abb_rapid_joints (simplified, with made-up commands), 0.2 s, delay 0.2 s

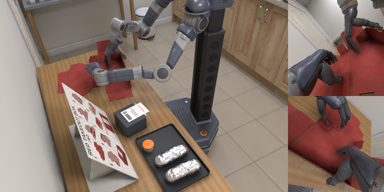R joints 8 40 -45 91 18 -104 40, 472 -42 36, -33 -1 -95, 95 2 -33, 96, tips 15 -9 123, 21 105 125, 4 106 125, -12 106 122, -28 105 102. L joints 24 52 -49 46 104 -68 -85, 609 52 42, 12 -51 -85, -19 83 -52, 52, tips 14 -14 124, 21 -80 126, 4 -80 125, -12 -81 122, -28 -83 109. Torso joints 586. Base. Camera 558 1266 916, -13 -73 -67, -97 24 -6
T_ROB_R: MoveAbsJ [7.9,39.6,-45.4,90.8,17.8,-103.8,39.6], v10, fine, tool0;
T_ROB_R: g_MoveTo 96.0;
T_ROB_R: Set_thumb [15.4,-8.5,123.0];
T_ROB_R: Set_index [21.2,104.6,124.6];
T_ROB_R: Set_middle [4.1,105.7,125.1];
T_ROB_R: Set_ring [-12.5,106.4,121.9];
T_ROB_R: Set_little [-28.1,104.5,102.1];
T_ROB_L: MoveAbsJ [23.6,51.7,-48.6,46.1,104.4,-68.0,-84.7], v10, fine, tool0;
T_ROB_L: g_MoveTo 51.8;
T_ROB_L: Set_thumb [14.5,-13.5,123.7];
T_ROB_L: Set_index [21.0,-80.2,125.8];
T_ROB_L: Set_middle [4.3,-80.5,125.3];
T_ROB_L: Set_ring [-12.4,-81.1,121.7];
T_ROB_L: Set_little [-27.8,-82.6,109.3];
Set_torso [586.3];
Set_base [0.0,0.0,0.0];

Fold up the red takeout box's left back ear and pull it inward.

T_ROB_R: MoveAbsJ [7.8,39.4,-45.1,89.1,19.0,-103.7,39.0], v40, fine, tool0;
T_ROB_R: Set_thumb [15.4,-7.5,123.0];
T_ROB_R: Set_index [21.2,106.2,124.4];
T_ROB_R: Set_middle [4.9,117.6,123.4];
T_ROB_R: Set_ring [-12.4,106.5,121.8];
T_ROB_R: Set_little [-27.9,103.9,102.6];
T_ROB_L: MoveAbsJ [23.3,51.9,-48.5,45.6,104.6,-68.1,-84.9], v10, fine, tool0;
T_ROB_L: g_MoveTo 52.3;
T_ROB_L: Set_thumb [14.5,-13.5,124.7];
T_ROB_L: Set_index [21.1,-80.4,125.8];
T_ROB_L: Set_middle [4.4,-80.6,125.3];
T_ROB_L: Set_ring [-12.4,-80.4,121.7];
T_ROB_L: Set_little [-27.7,-82.5,109.3];
Set_base [0.0,-0.1,0.0];
